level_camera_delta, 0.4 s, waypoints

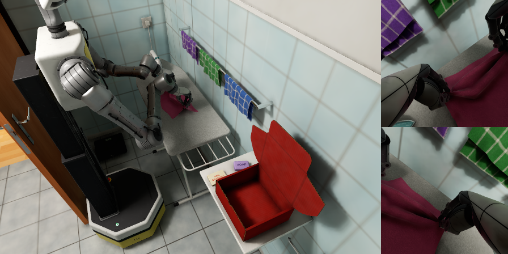R -91 922 1144, 0 100 0, 91 0 41, 0, tips 18 48 133, 26 60 136, 6 62 134, -11 58 132. L -190 920 1324, 0 100 0, -91 0 -42, 0, tips 18 -48 131, 25 -62 135, 7 -61 134, -11 -58 131. Base. Camera 999, -4 70 71, 100 6 0

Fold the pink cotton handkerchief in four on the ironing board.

R496473498500501500500t502518492i497486495m500498499r500499500 L502473502500502501500t501488495i498511496m500503499r500500500 B500500500
